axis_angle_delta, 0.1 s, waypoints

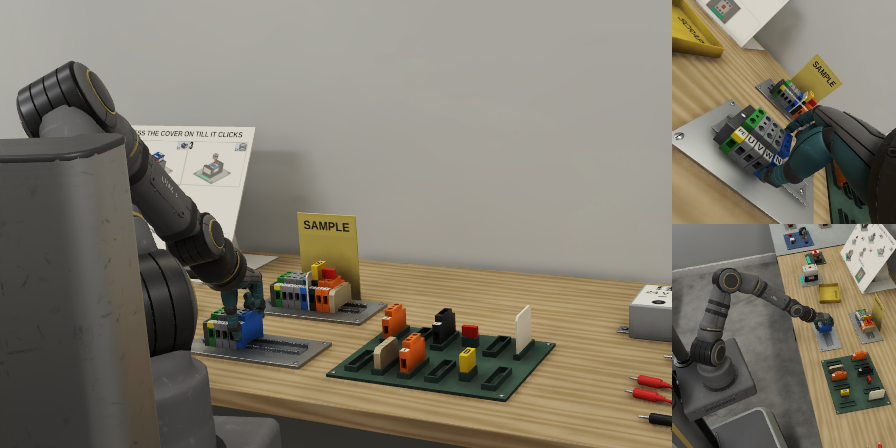R 579 73 42, 18 0 -98, 95 -26 17, 36, tips 11 6 104, 13 72 105, 6 38 53. Base. Camera -842 -444 555, 94 25 -24, 24 -97 -7

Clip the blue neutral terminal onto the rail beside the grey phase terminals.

position: -0.1 0.3 -1.2; rotation: -0.33 -0.93 0.12 0.4; gripper: 2.0; thumb: 0.7 4.8 -1.6; index: 0.5 -4.5 -1.7; middle: 0.0 0.0 0.0
base: 0.0 0.0 0.0
